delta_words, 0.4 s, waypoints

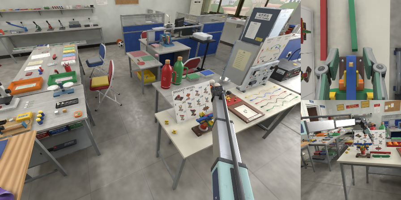R 545 715 780, 43 88 21, 44 0 -90, 38. Base. Camera 926, 0 63 78, 100 0 0

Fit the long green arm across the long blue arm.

R right 108 down 66 away 47 tipnear 3 ccw 2 tipleft 7 B500500500
